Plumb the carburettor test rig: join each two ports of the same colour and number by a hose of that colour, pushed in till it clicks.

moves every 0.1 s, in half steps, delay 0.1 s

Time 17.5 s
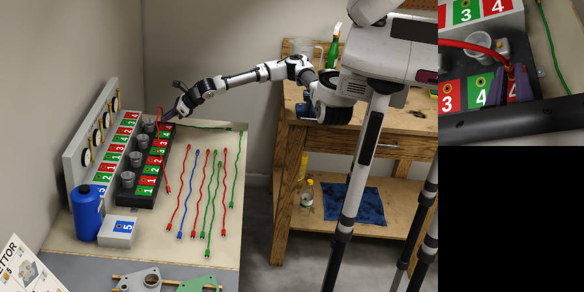C533 R458754678426567507509500600012e588695691

R500510494498500504500
R500512496
R500512500
R500514500
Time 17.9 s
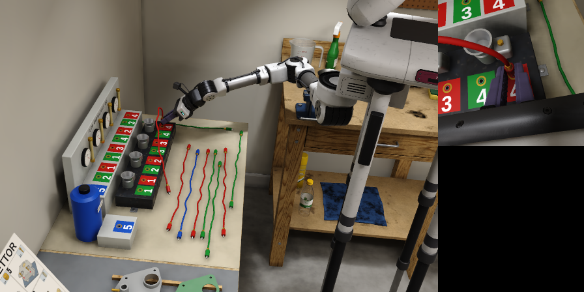C533 R458756677425566506509501600012e589698691

R500518500
R500528502500500498500
R498538502500500496500
R496546502500502494500
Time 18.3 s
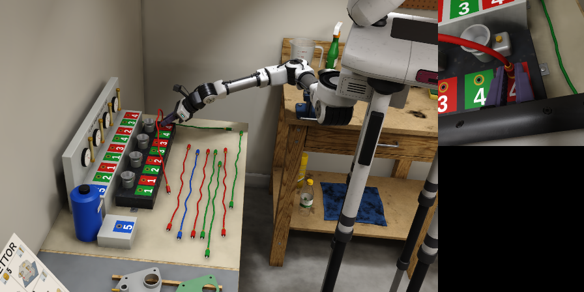C533 R458758677424565506508501600012e589701691

R496550502500502492500
R498546502
R498542502
R500520502498500492500e492484500
